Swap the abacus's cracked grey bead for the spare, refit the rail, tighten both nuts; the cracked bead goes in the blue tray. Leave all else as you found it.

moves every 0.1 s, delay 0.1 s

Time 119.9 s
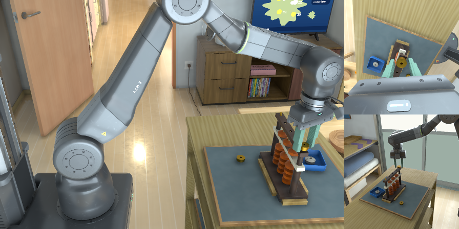C530 R588636437500600500421500438038e504537435

R499499499500447499500
R499499500500447499500
R499499500500450500500
R499499500500469500500
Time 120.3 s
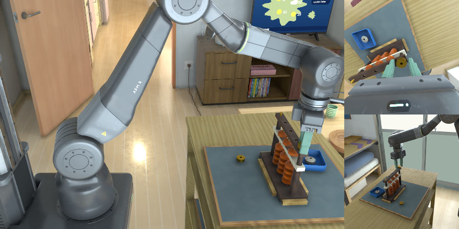C530 R588636436500600500490500401038e504537435

R499499499500490500500
hold
hold
R499499500500500500485
hold
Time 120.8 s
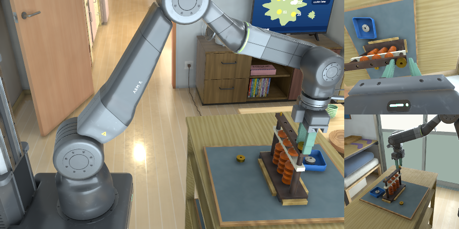C530 R588635436500600500499500400038e504537435

hold
hold
R499500499500504500500
R499500499500523500500
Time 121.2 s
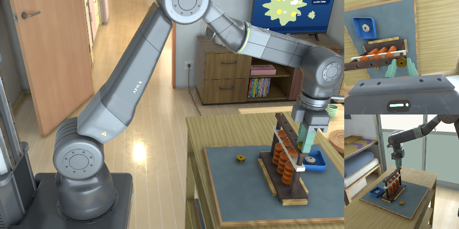C530 R588635436500600500496500400027e504537435

R499500499500543500494
R499500499500552500500
R499500499500553500500
R499500499500553500500
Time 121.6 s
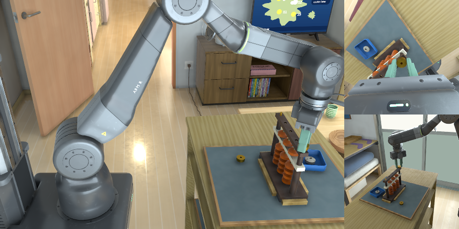C530 R588635437500600500431500428027e504537435

R499500499500554500500
R499500499500554500500
R499500499500553500500
R499500499500553500500
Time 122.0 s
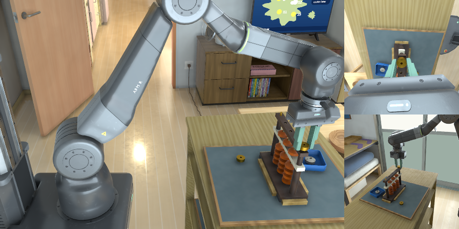C530 R588636437500600500400500502027e504537435

R499500499500553500500
R498500499500553500500
R498500499500554500500
R498500499500554500500
